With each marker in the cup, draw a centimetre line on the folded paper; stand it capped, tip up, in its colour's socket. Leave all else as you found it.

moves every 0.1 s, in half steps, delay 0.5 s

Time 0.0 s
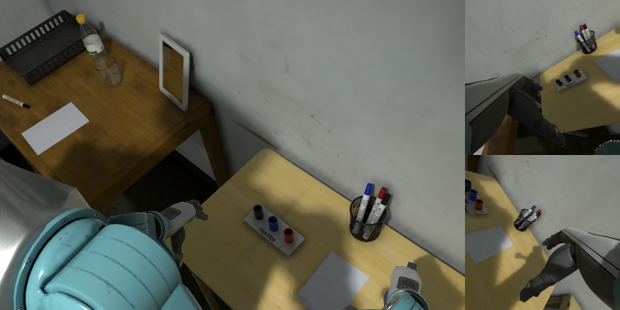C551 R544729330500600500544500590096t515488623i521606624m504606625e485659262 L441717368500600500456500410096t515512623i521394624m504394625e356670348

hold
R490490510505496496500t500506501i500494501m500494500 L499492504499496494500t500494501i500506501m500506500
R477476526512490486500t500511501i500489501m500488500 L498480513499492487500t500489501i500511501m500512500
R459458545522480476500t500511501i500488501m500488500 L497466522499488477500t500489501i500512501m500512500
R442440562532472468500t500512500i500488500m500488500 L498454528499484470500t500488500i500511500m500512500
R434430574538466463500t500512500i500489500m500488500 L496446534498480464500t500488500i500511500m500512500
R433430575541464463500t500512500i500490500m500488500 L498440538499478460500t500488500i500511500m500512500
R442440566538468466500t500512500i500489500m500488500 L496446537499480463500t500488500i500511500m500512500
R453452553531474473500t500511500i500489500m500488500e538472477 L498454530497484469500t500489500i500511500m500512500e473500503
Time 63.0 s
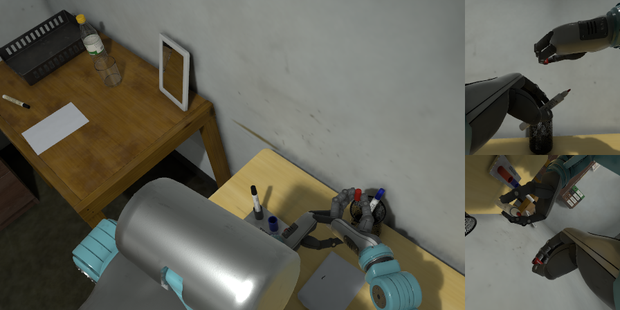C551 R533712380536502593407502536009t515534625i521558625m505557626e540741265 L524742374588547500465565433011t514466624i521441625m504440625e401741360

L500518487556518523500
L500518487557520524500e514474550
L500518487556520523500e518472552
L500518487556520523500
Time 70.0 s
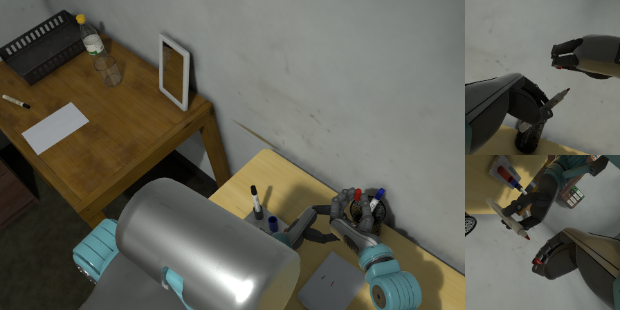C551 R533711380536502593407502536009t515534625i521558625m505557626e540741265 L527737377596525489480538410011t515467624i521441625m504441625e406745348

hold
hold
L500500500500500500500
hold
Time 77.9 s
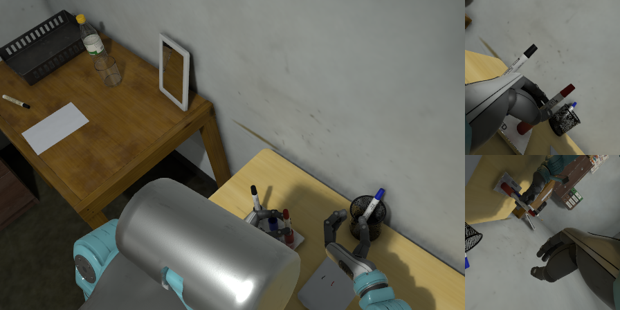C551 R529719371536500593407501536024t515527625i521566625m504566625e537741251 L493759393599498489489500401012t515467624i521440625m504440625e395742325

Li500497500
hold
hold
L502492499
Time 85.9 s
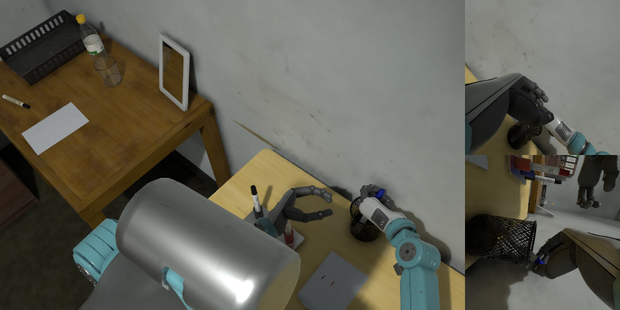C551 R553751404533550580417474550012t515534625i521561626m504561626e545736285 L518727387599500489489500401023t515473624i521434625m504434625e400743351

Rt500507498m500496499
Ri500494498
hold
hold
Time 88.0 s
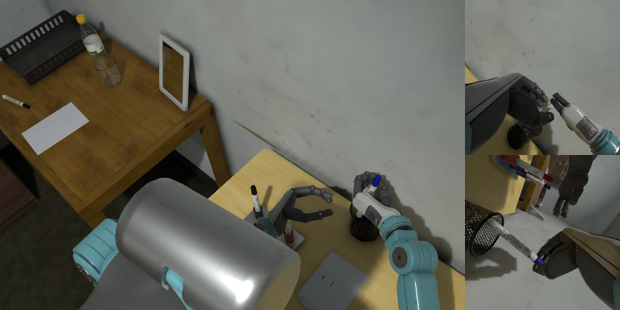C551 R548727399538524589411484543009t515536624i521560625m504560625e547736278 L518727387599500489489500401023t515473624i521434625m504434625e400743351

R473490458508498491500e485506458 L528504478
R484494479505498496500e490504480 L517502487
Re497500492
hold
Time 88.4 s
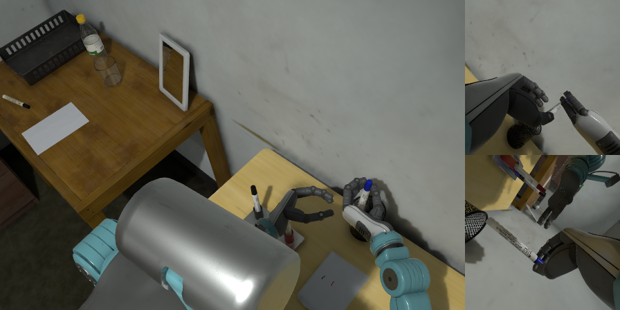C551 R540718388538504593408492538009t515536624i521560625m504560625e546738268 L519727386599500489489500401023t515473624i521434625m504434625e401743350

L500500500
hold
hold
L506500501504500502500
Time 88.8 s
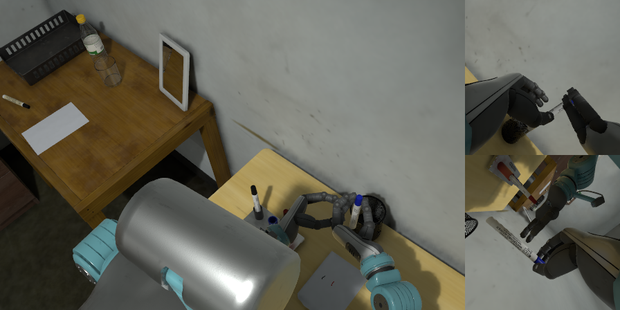C551 R534715379536496593407496536009t515536624i521560625m504560625e543740259 L524728382599500489489500401023t515473624i521434625m504434625e406745346

L511500501508500504500
L518500501512500506500
L524498499514500505500
L526498498
L526500498503500500500
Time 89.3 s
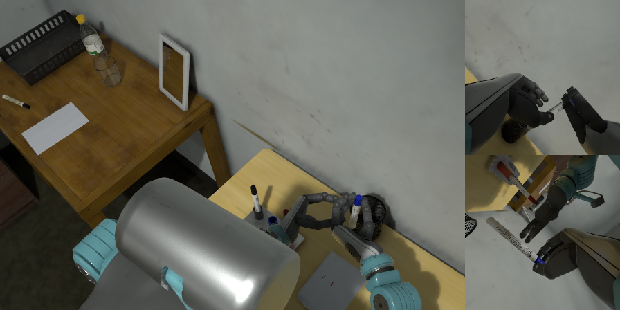C551 R534715379536496593407496536009t515536624i521560625m504560625e543739259 L525728382599500489489500401023t515473624i521434625m504434625e406745346

L519502498
L513502497
hold
hold
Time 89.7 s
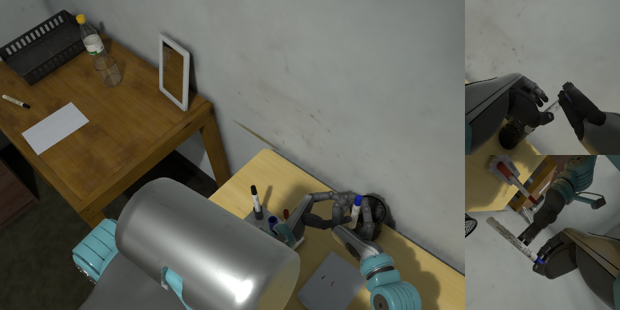C551 R534715379536496593407496536009t515536624i521560625m504560625e543739259 L529728382599504489489508401023t515473624i521434625m504434625e410745347

hold
hold
hold
Lt501494500i500504500m500505500
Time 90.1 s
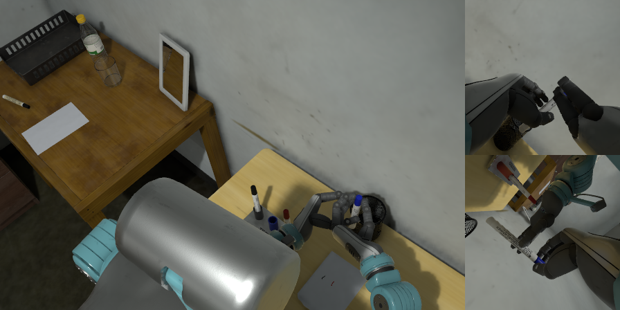C551 R534715379536496593407496536009t515536624i521560625m504560625e543739259 L532728382599504489489509401023t515473624i521434625m504434625e414746347

L498500501
Lt500494500i500504500m500505500
Lt500495500i500504500m500505500
Lt500501500i500504500m500501500
Lt500501499i500505500
Lt500494498i500501499m500502499
Lt501488497i499502499m500503499
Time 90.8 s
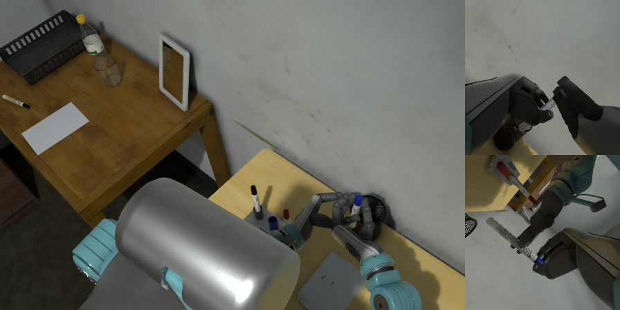C551 R534715379536496593407496536009t515536624i521560625m504560625e543739259 L532728382599504489489509401015t515468625i521438625m504438625e414746347

hold
Rt500512496i500491497 Li500504499m500504499
Lt501492498
Li500505498m501505498
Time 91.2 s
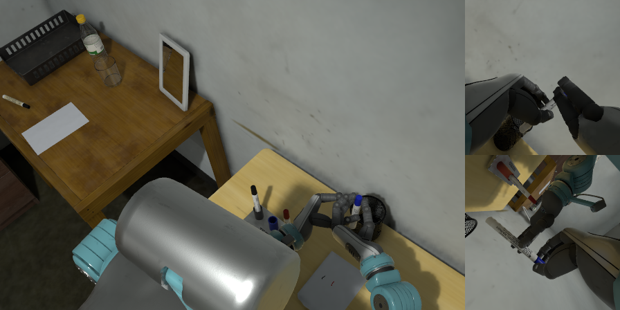C551 R534715379536496593407496536009t515536624i521560625m504560625e543739259 L532728382599504489489509401014t515469625i521441626m504440626e414746347

hold
hold
Rt500506498i499496498m500498499
Rt500499500i499500500m500499500
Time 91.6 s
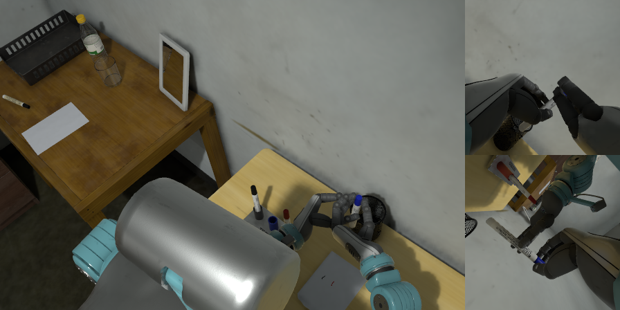C551 R534715379536496593407496536009t515535624i521560625m504560625e543739259 L532728382599504489489509401012t515466624i521440625m504439626e414746347

Ri500501500m500501500
Rt500499500i501502500m500502500
Rt500499500i501502500m500503500
Rt500498500i500503500m500503500
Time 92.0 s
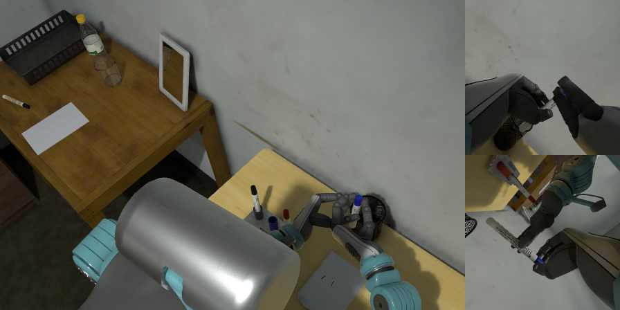C551 R534715379536496593407496536009t515535624i522560625m504560625e543739259 L532728382599504489489509401011t515467625i521440625m504440626e414746347

Rt500494500i500505500m500505500
hold
Ri500501500m500502500
hold
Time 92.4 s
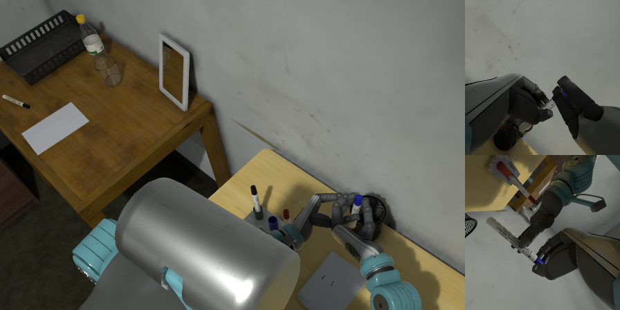C551 R534715379536496593407496536014t515533624i522562625m504561625e543739259 L532728382599504489489509401011t515467625i521440625m504440625e414746347

Ri499499500
hold
hold
hold
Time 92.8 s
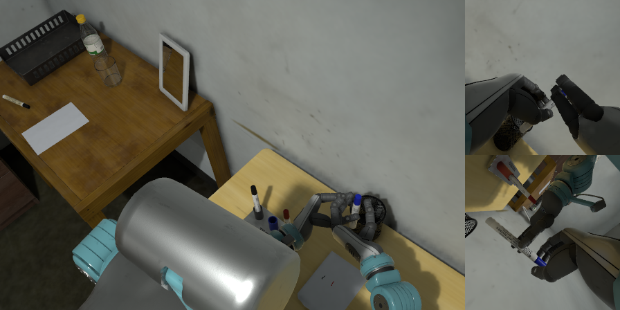C551 R534715379536496593407496536024t515528624i522567625m504566625e543739259 L532728382599504489489509401011t515467625i521440625m504440625e414746347

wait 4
R497502500t500505500i500495500m500495500
hold
Rt500505500i500495500m500495500
Rt500504500i500495500m500495500
Rt500504500i500495500m500495500
Rt500499500i500500499m500495500
Rt500503499i500498499m500499499
Rt501508498i500495499m500499499
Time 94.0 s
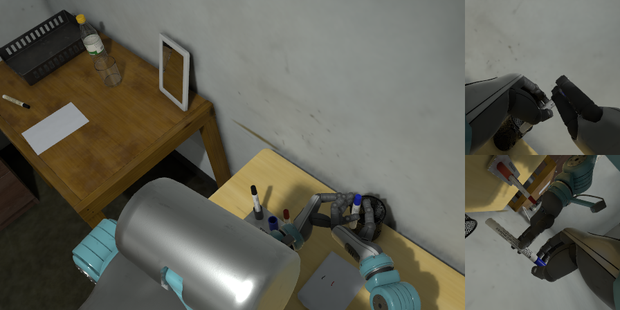C551 R534716379536496593407496536017t515531624i521563625m504563625e543739259 L532728382599504489489509401011t515467625i521440625m504440625e414746347

Rt501510497i500494499
Rm500497498
Ri500494498m500497499
hold
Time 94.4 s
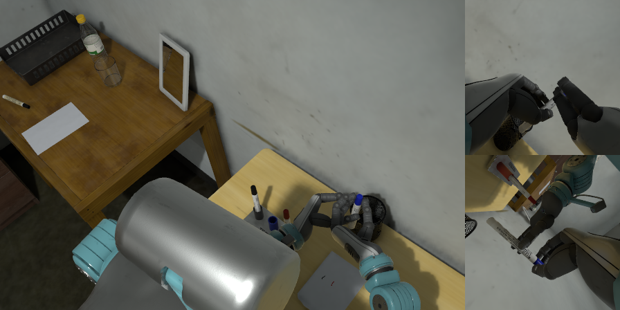C551 R533716379536496593407496536012t515532625i521560626m504558626e543739259 L532728382599504489489509401011t515467625i521440625m504440625e414746347

hold
Rt501517495i499489496m501495498 Lt501483494i499508497m500506497
Rt503528489i498482492m501491496 Lt502472489i499516494m500510495
Rt504534484i498477489m501488494 Lt503466484i499520491m500513494
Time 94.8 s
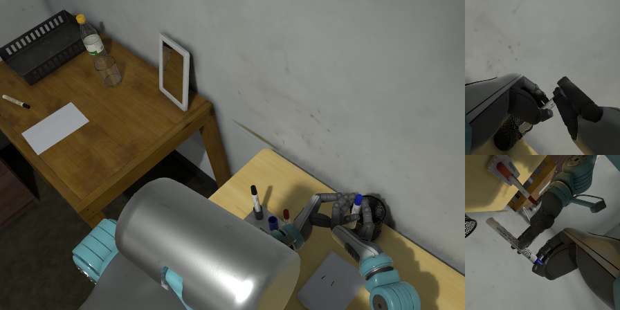C551 R533716379536496593407496536011t515533624i521559626m504559625e543739259 L532728382599504489489509401011t515467625i521440625m504440625e414746347

hold
hold
hold
hold
R500496500 L500504500
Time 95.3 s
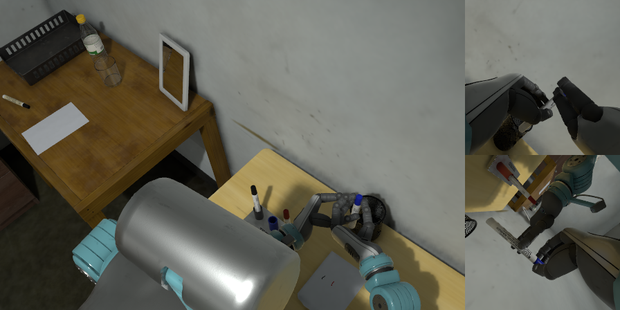C551 R533716379536496593407496536009t515535624i521559625m504558625e543739259 L532728382599504489489509401010t515465624i521440625m504440625e414746347

R500494500 L498506501
R502490499 L498508501
R502486499 L498512501
R502486499
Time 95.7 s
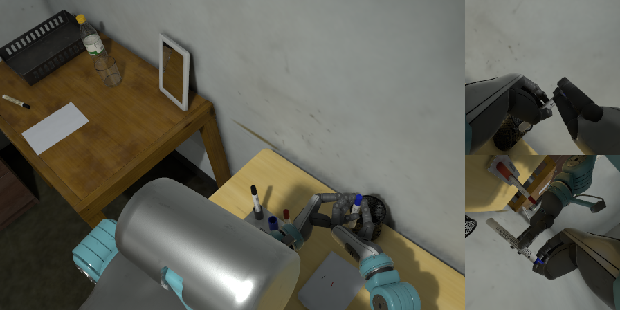C551 R533716379536496593407496536008t515535624i521558625m505558625e543739259 L532728382599504489489509401009t515465624i522441625m503440625e414746347

R500486500 L498514501
R499488498 L498516501
R499488498
L498508501
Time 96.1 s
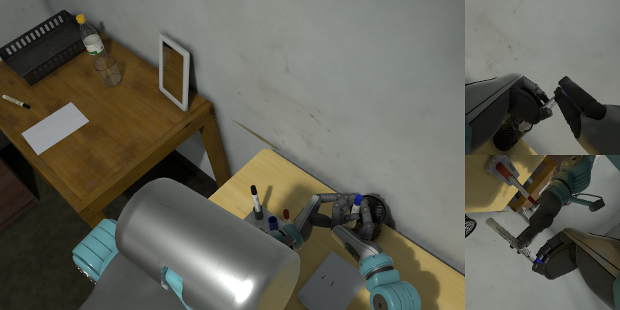C551 R533715379536496593407496536008t516535624i522558625m505558625e543739259 L532729382599504489489509401009t516465624i522441625m504440625e414746346

R500504500
hold
hold
hold
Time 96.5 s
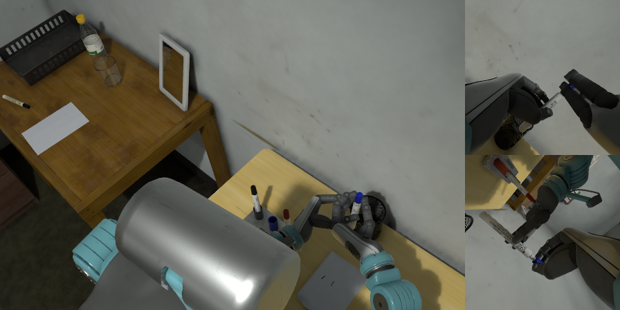C551 R534712379536495593407496536008t516535624i522558625m505558625e543740260 L532730382599504489489509401009t516465624i522441625m503440625e414746345

hold
R500498500t502530486i498479490m500490495 L500502500t502471487i498518493
R500494500t501526489i498481492m500491496 L501506502t501475490i498516494m501511495
Rt500523491i497483493m500492496 Lt501478491i498514495m501510495
Rt501520492i497485494 L500502500t501480492i498512495
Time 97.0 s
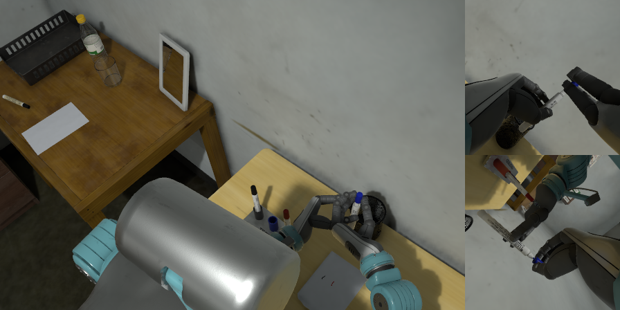C551 R534713379536495593407496536008t516535624i522558625m505558625e543740260 L532731382599504489489509401009t516465624i522441625m503440625e414746345

Rt502519493i500485494m500492496 Lt500481493i499511496m501509496
Rt502518494i501486495m500493497 Lt500482494m501508496
Rt501517494i500487495 Lt500483494i500510496
Rt501517494 Li499509497m500507497
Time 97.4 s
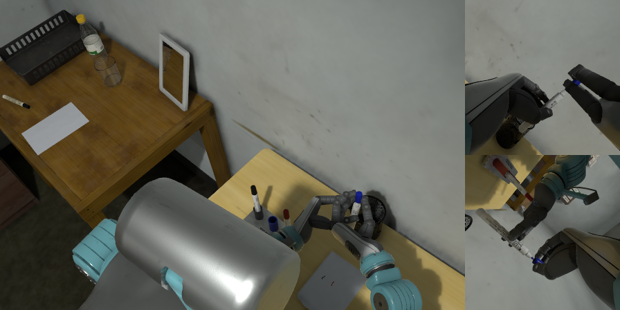C551 R534712379536496593407496536008t515535624i521558625m504559626e542740260 L532731382599504489489509401010t516465624i522441625m503441625e414746345

Ri499489496m501494498 Lt500483494
Rt501516495
hold
L499502498503500500500t500485495i500508497e498500507
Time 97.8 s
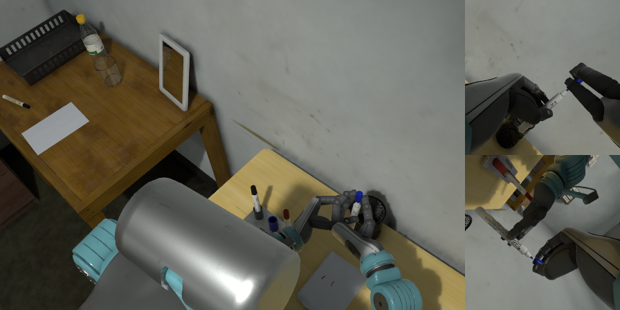C551 R534712379536496593407496536009t515534624i522558625m504558625e542740260 L532732382599504489489509401010t515466624i521441625m504441625e414746344

Rt502516495 L496508498505500504500t500486495m501506497e494500505
L489512493517502509500t499487496e483498508
L482512483536504517500i500507498
L477514477550506525500
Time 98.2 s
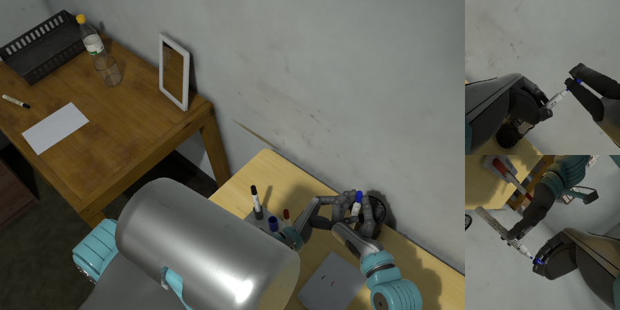C551 R534712379536496593407496536009t514534624i521558625m504559626e542740260 L532732382599504489489509401010t515466624i521440625m503441625e414746344

L479516476555508528500i499506498
L483520478559508530500t500487496e465488550
L486520478559508530500
L488524479559508530500
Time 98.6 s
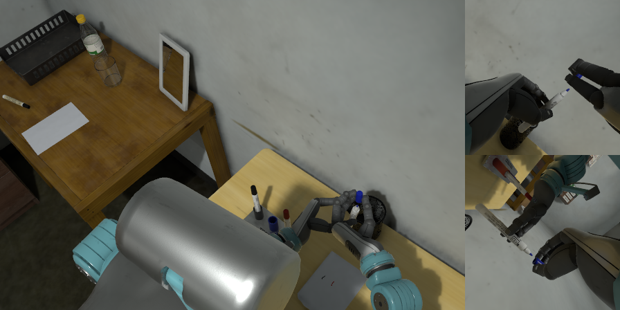C551 R534712379536496593407496536009t514534624i522558625m504559626e542740260 L531733381599510489488517402011t515466624i521441625m504441625e412746345

L490524480559510530500
L491524479559510530500
L490524480558508529500
L491524479558508529500e496482544
